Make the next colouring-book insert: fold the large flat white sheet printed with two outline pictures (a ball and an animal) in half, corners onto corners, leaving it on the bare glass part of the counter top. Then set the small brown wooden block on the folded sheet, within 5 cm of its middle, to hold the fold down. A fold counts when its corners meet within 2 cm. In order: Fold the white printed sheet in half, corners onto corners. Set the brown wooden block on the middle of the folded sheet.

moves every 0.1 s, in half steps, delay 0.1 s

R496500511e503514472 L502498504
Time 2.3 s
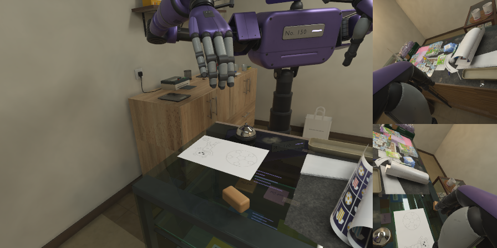C524 R528542440501600501516501401168t526481716i537682718m507683719r478684713l451681680e458499576 L676544457500600500482500598168t526519716i537318718m507317719r478316713l451319680e788483515

R500498513498498501500i499500500m500497500e507464492 L499498503
Ri496500500m500466497r500482502l500496502e510438507
Ri493500499m501425473r501428489l503461511
Ri492500499m503407433r503397448l510407492
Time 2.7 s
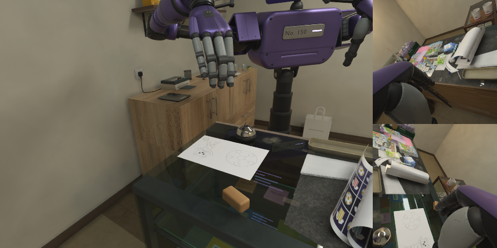C524 R529542441500600501518501402163t526481716i534682718m507660718r478672714l451677682e459494578 L676544457500600500482500598168t526519716i537318718m507317719r478316713l451319680e788483515

Ri494500499m503434426r504414407l513395443
Rm503472449r503462420l509435421
Ri499500500r502494459l502483439
Rm501498489l500501478
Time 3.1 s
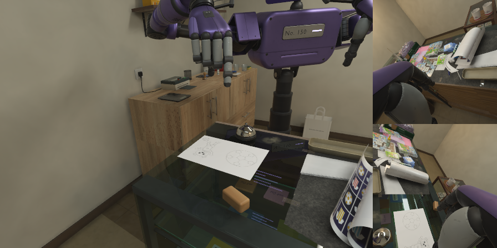C524 R529542440501600500517500401122t526481716i527682717m511577639r482570621l463566621e459493579 L676544457500600500482500598168t526519716i537318718m507317719r478316713l451319680e788483515

Rm500500492r500500497l500502493
R495502509l501501495
hold
R493502510500498500500
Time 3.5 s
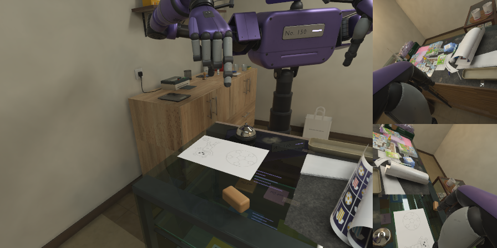C524 R529542440501600500517500402122t526481716i527682717m511576630r482570616l462568606e459493579 L676544457500600500482500598168t526519716i537318718m507317719r478316713l451319680e789483515

R489506505500496500500
R483514501500494500500
R479520498501492502500r500501500e500534462
R477528497503490501500e499556454
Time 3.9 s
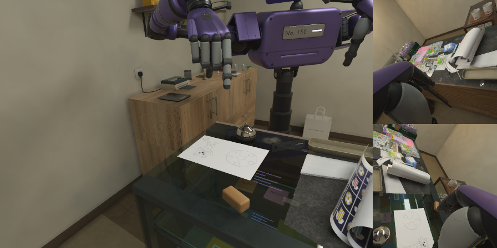C524 R527544439500600501521501402122t526481716i527682717m511576630r482570616l463568605e459494579 L676544457500600500482500598168t526519716i537318718m507317719r478316713l451319680e789483515

R476536496502486499500e498582448
R472542493502484499500e499594445
R473546490503484501500e502604437
R481556487503482501500
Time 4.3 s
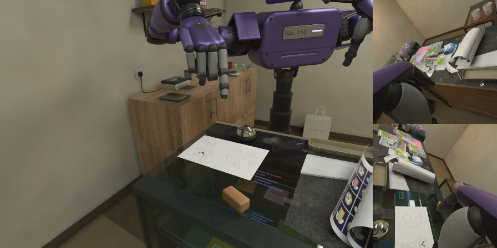C524 R522551435501600503532502405122t526481716i527682717m511576630r482570616l463568605e458500576 L676544457500600500482500598168t526519716i537318718m507317719r478316713l451319680e789483515

R485564483501478502500
R487568482500476500500e513636423
R493568481499476498500e520634420
R506562475497474499500e529638416
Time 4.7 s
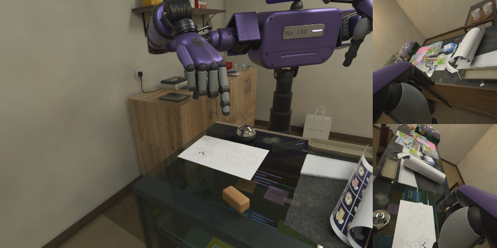C524 R519565429501600505548504412122t526481716i527682717m511576630r482570616l463568605e459513568 L676544457500600500482500598168t526519716i537318718m507317719r478316713l451319680e789483515

R515562471496474502500e536628411
R517562470497476503500e540610415
R521560475498474501500e544598418
R524550476496476500500e543578425
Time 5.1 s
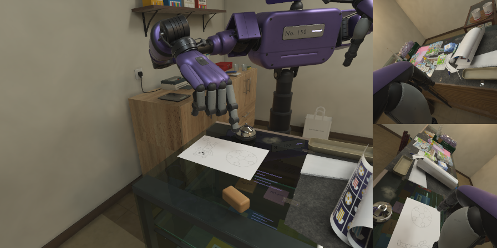C524 R522578422500600504566503425122t526481716i527682717m511576630r482570616l463568605e463532557 L676545457500600500482500598168t526519716i537318718m507317719r478316713l451319680e789483515

R528544478496478500500e541566432
R528540480496480502500e541558437
R525532482495484503500e538544443
R520524486496488500500e533536452
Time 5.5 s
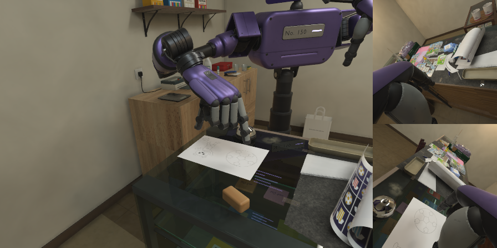C524 R528588416500600502578502438122t526481716i527682717m511576630r482570616l463568605e469543547 L676544457500600500482500598168t526519716i537318718m507317719r478316713l451319680e789483515

R514516491496490500500
R509512496496494500500
hold
hold
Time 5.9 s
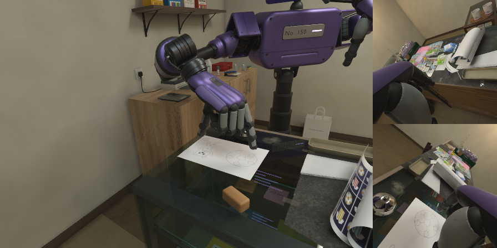C524 R532592414500600501582500443122t526481716i527682717m511576630r482570616l463568605e472546542 L676544457500600500482500598168t526519716i537318718m507317719r478316713l451319680e789483515

hold
hold
hold
L499498503
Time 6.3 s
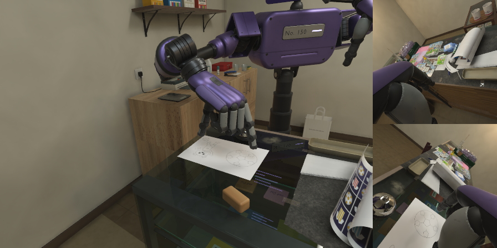C524 R531592414500600500582500443122t526481716i527682717m511576630r482570616l463568605e471546543 L676544457500600500482500598168t526519716i537318718m507317719r478316713l451319680e789483515

hold
R498498505
R496498506
R498498505
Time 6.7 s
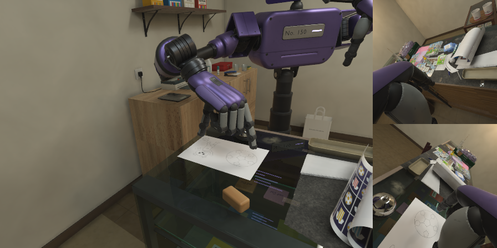C524 R531592414500600500582500443122t526481716i527682717m511576630r482570616l463568605e471546543 L676544457500600500482500598168t526519716i537318718m507317719r478316713l451319680e788483515

hold
hold
hold
hold
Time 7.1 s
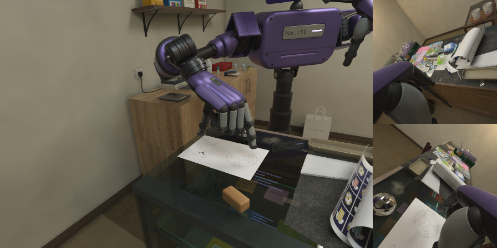C524 R531592414500600500582500443122t526481716i527682717m511576630r482570616l463568605e471546543 L676544457500600500482500598168t526519716i537318718m507317719r478316713l451319680e788483515

hold
hold
hold
hold
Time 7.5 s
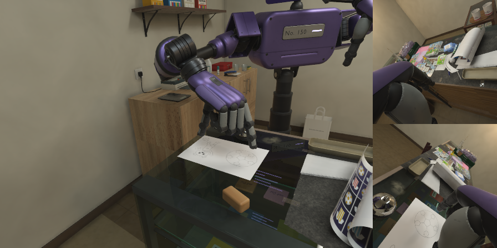C524 R531592414500600500582500443122t526481716i527682717m511576630r482570616l463568605e471546543 L676544457500600500482500598168t526519716i537318718m507317719r478316713l451319680e788483515

hold
hold
hold
hold
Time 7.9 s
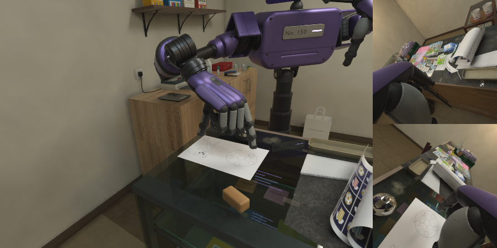C524 R531592414500600500582500443122t526481716i527682717m511576630r482570616l463568605e471546543 L676544457500600500482500598168t526519716i537318718m507317719r478316713l451319680e788483515

hold
hold
hold
hold
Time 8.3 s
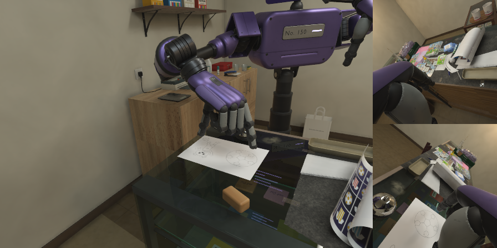C524 R531592414500600500582500443122t526481716i527682717m511576630r482570616l463568605e471546543 L676544457500600500482500598168t526519716i537318718m507317719r478316713l451319680e788483515

hold
hold
hold
R497532503500498500500
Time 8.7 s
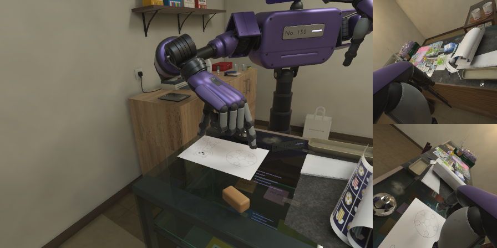C524 R531592414500600500582500443122t526481716i527682717m511576630r482570616l463568605e471546543 L676544457500600500482500598168t526519716i537318718m507317719r478316713l451319680e788483515

R497562503
R499562503
R497538503
R498520505
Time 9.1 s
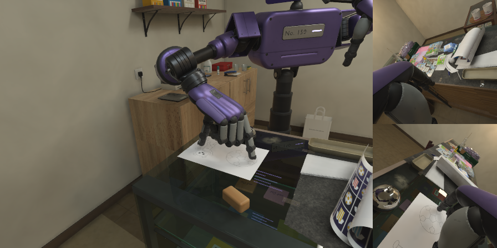C524 R531603414500600501583500444122t526481716i527682717m511576630r482570616l463568605e471549544 L676545457500600500482500598168t526519716i537318718m507317719r478316713l451319680e789483515

R500516504
R499516503
R497518503t500504501i500489502
R497518503500498500500t500505502i500488502
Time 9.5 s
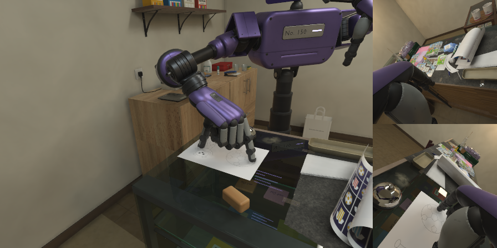C524 R531605414500600500583500444122t527480716i527682717m511576630r482570616l463568605e471549545 L676544457500600500482500598168t526519716i537318718m507317719r478316713l451319680e788483515

R497520503
Rt499509502i500489502
Ri500490501
Rt499509502i500490501
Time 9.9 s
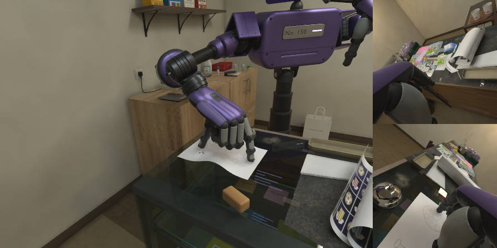C524 R532605414500600500583500444118t527481716i526675718m511576630r482570616l463568605e471550545 L676544457500600500482500598168t526519716i537318718m507317719r478316713l451319680e788483515

Ri500490501
Ri501489502
Ri501488502
hold
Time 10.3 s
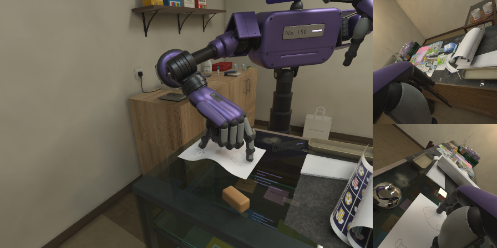C524 R532605414501600500583499444115t526483716i526671718m511576630r482570616l463568605e471550545 L676544457500600500482500598168t526519716i537318718m507317719r478316713l451319680e788483515

Rt500505502
Rt500502502i500490502
hold
hold
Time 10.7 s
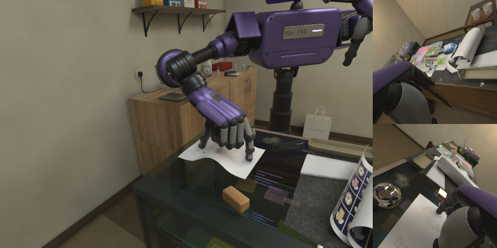C524 R532605414501600499583499444115t526482716i525669718m511576630r482570616l463568605e471550545 L676544457500600500482500598168t526519716i537318718m507317719r478316713l451319680e788483515

Rt500502501
Rt500501500i501492501
hold
Rt500513504i501490502m500500499r500500499l500500499
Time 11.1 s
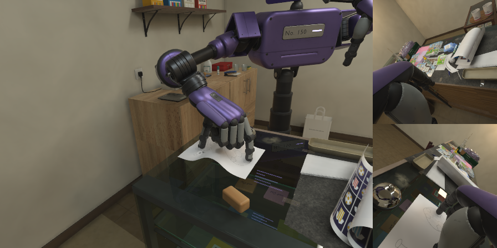C524 R532605414501600499583499444116t526480715i525668718m511576630r482570616l463568605e471550545 L676544457500600500482500598168t526519716i537318718m507317719r478316713l451319680e788483515

Rt501528506i502476502m500500495r500501495l501501496
Rt501541507i502463502m500499494r500500495l501501495
Rt501540506i502462501m500500494r500500495l502501495
Rt501531501i502472499m500500494r500501495l501501496
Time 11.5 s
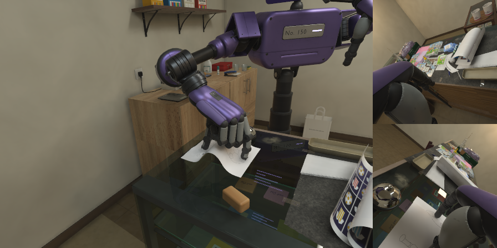C524 R531604414500600499583499444081t525504722i526645721m511576625r483571611l463569600e471550545 L676544457500600500482500598168t526519716i537318718m507317719r478316713l451319680e788483515

Rt502530496i502476496m500500494r500501495l501501496
Rt503528494i502479495m500500495r500501495l501501496
Rt503528494i502482495m501500495r500501495l500501496
Rt503534492i502477494m501500495r500501495l500501496
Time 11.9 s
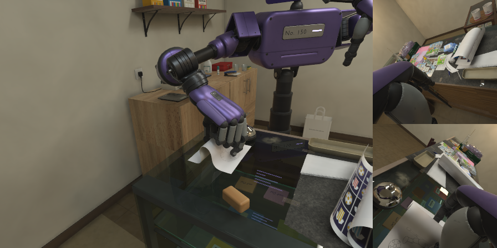C524 R530604414497600502583503444038t526530718i529614716m511576618r483571605l463571595e472549543 L676544457500600500482500598168t526519716i537318718m507317719r478316713l451319680e788483515

Rt502530494i501479496m500501495r499501495l500501496
Rt502525495i501482497m500501496r499501496l500501496
Rt501516497i501487498m500502497r499502497l500501497
Rt501512498i501489498m500502498l500501498
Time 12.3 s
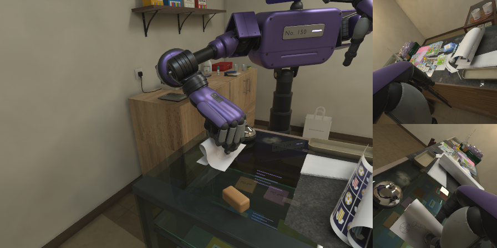C524 R531605414498600501583502445000t528563711i530590711m512577611r483572599l462572590e472550543 L676544457500600500482500598168t526519716i537318718m507317719r478316713l451319680e788483515

Rt501511499i502489498r500503499
Rt501513498i502487497
Rt501516496i502484495
Rt501518495i503482493
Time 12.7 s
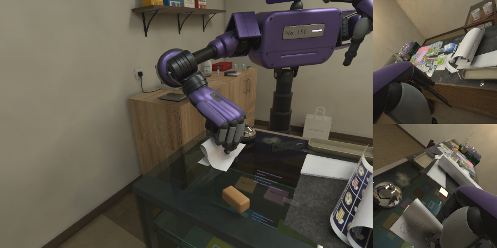C524 R531605414499600501583501444000t528564713i530589714m512579609r483575598l461573589e472550544 L676544457500600500482500598168t526519716i537318718m507317719r478316713l451319680e788483515

Rt501520495i503481493
hold
Rt502521494i504479492
Rt502522493i504478492
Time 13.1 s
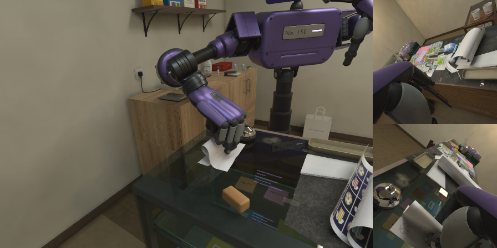C524 R531604414499600501583501444000t528564714i530589715m512579609r483575598l461573589e472550544 L676544457500600500482500598168t526519716i537318718m507317719r478316713l451319680e788483515

Rt502523493i504477491
Rt501524492i502477490
Rt501526492i503476490
hold
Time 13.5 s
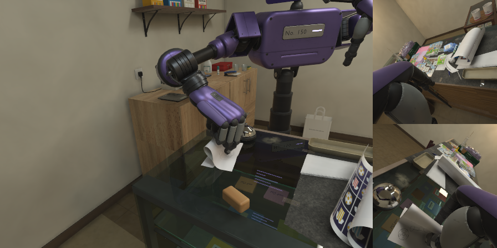C524 R532604414500600501583501444000t528564715i530588716m511579610r483575598l461573589e472550544 L676544457500600500482500598168t526519716i537318718m507317719r478316713l451319680e788483515

Rt502526491
Rt501527491i501474489
hold
Rt501528490i501474488
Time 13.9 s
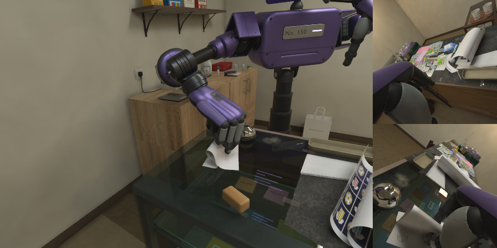C524 R532604414500600501583501444000t528563716i531587717m511579610r483575598l461573589e472550544 L676544457500600500482500598168t526519716i537318718m507317719r478316713l451319680e788483515

R493506503497502497500t503530490i505473488
R495478503494502492500
R504444498488502484500e503502497
R515416493482500475500t503531489i505472488e502504499
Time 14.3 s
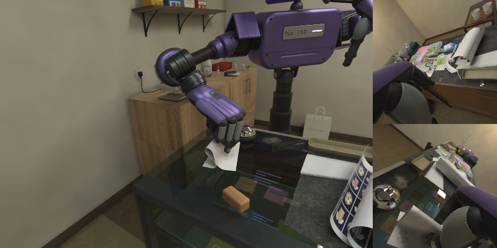C524 R532601413504600498583496444000t527563717i530586718m511579610r483575598l461573589e471549546 L676545456500600500482500598168t526519716i537318718m507317719r478316713l451319680e789483515

R525424486479500470500e507520497
R534452478480500467500t503532489i505472488e515540491
R542480472480500467500t503534488i505472488
R545498473480500467500
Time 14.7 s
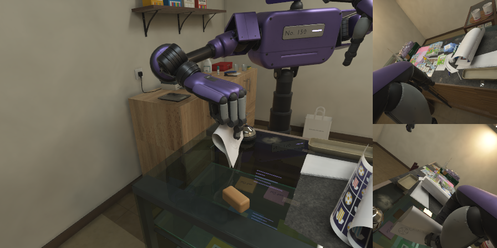C524 R540586408525595482579470447000t527561717i530584718m511579610r483575598l461573589e468547551 L676544457500600500482500598168t526519716i537318718m507317719r478316713l451319680e789483515

R538512478480500467500t503535487i505472487
R526524486481500469500t503536487i505472487
R513526494487502477500
Rt503537487
